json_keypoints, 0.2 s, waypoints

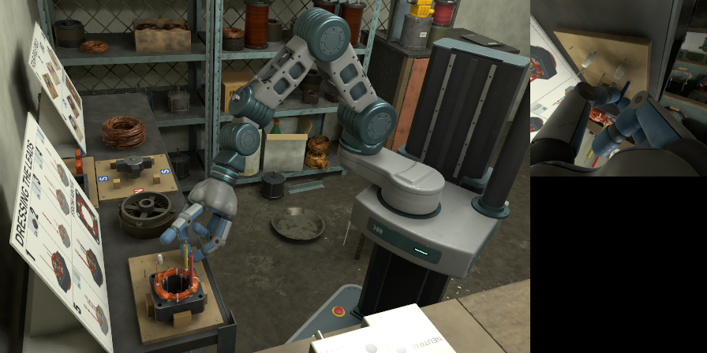R 545 -259 53, 66 14 -74, -21 98 0, 2, tips 0 -10 157, -24 0 98, 0 11 157, -124 0 138. Base. Camera 1033 282 704, -68 -51 -53, -64 77 8
{"arm": {"points": [465.4, -276.2, 141.7, 547.0, -269.6, 53.3, 542.4, -248.1, 53.3], "thumb": [0.0, -10.0, 157.2], "index": [-23.6, 0.0, 98.1], "middle": [0.0, 10.9, 157.1], "ring": [-123.7, 0.0, 137.9]}, "base": [0.0, 0.0, 0.000]}

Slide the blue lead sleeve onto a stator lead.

{"arm": {"points": [465.6, -275.2, 169.2, 547.1, -268.4, 80.8, 543.0, -248.8, 80.8], "thumb": [0.0, -7.4, 155.7], "index": [-23.5, 0.0, 98.1], "middle": [0.0, 6.7, 155.4], "ring": [-124.0, 0.0, 137.7]}, "base": [0.3, 0.0, 0.000]}
